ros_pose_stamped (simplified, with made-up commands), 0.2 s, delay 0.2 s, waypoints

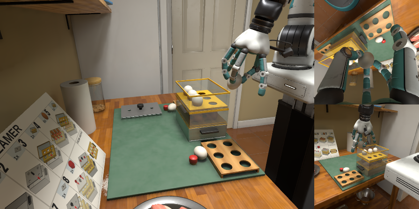R 403 168 277, 27 -15 -95, 96 13 26, 35, tips 0 -26 147, 89 -29 145, 15 20 147, -15 21 147, -92 -29 144. Base. Camera 751 756 459, -14 -91 -38, -99 16 -4
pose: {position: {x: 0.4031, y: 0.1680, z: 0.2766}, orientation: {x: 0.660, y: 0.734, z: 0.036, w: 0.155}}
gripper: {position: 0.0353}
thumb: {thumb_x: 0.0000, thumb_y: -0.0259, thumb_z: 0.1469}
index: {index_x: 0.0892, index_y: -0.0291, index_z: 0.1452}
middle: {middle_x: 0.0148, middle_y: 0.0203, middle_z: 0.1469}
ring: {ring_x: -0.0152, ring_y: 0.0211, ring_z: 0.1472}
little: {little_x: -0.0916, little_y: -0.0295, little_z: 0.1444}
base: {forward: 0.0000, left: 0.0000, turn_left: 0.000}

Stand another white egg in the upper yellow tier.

pose: {position: {x: 0.4090, y: 0.1066, z: 0.2836}, orientation: {x: 0.558, y: 0.816, z: -0.028, w: 0.150}}
gripper: {position: 0.0204}
thumb: {thumb_x: 0.0000, thumb_y: -0.0132, thumb_z: 0.1408}
index: {index_x: 0.0888, index_y: -0.0290, index_z: 0.1454}
middle: {middle_x: 0.0093, middle_y: 0.0114, middle_z: 0.1426}
ring: {ring_x: -0.0092, ring_y: 0.0110, ring_z: 0.1424}
little: {little_x: -0.0913, little_y: -0.0293, little_z: 0.1446}
base: {forward: 0.0005, left: 0.0006, turn_left: 0.000}
